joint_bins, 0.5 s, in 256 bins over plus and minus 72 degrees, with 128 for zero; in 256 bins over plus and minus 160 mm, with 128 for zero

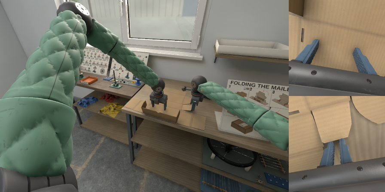R joints 78 2 -80 64 -113 88 140, 917 197 787, 15 1 -99, 97 19 15, 13. L joints -52 139 20 105 95 -36 60, 798 404 777, 26 4 -97, 16 -99 0, 79. Torso joints 544. Base. Camera 135 55 1326, 69 50 -52, 58 -81 0

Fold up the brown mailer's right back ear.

130 125 130 123 132 133 131 32 128 128 128 128 128 128 128 184 128 128 128 128
